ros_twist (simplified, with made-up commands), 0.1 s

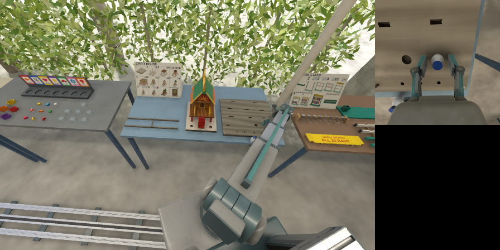R 467 -681 24, 24 -10 -97, -41 -91 0, 48. Base. Camera 25 144 909, 58 -21 -79, -34 -94 0

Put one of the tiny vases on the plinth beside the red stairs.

twist: {linear: {x: 0.000, y: -0.001, z: -0.004}, angular: {x: 0.00, y: 0.00, z: 0.05}}
gripper: {position: 0.025}
cmd_vel: {linear: {x: 0.000, y: 0.000}, angular: {z: 0.00}}
